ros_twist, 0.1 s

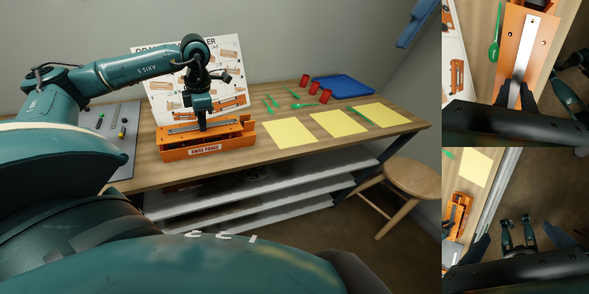R 412 -65 384, 0 0 -100, 0 -100 0, 110. L 407 331 104, 0 1 -100, -65 -76 -1, 22. Base. Head 34 46. Camera 96 46 434, 57 39 -72, 57 -82 0

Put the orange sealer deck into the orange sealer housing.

right_twist: {linear: {x: 0.000, y: 0.000, z: 0.000}, angular: {x: 0.00, y: 0.00, z: 0.00}}
right_gripper: {position: 0.110}
left_twist: {linear: {x: 0.003, y: -0.001, z: -0.027}, angular: {x: 0.00, y: 0.00, z: 0.00}}
left_gripper: {position: 0.000}
cmd_vel: {linear: {x: 0.000, y: 0.000}, angular: {z: 0.00}}
head: {pan: 0.00, tilt: 0.00}
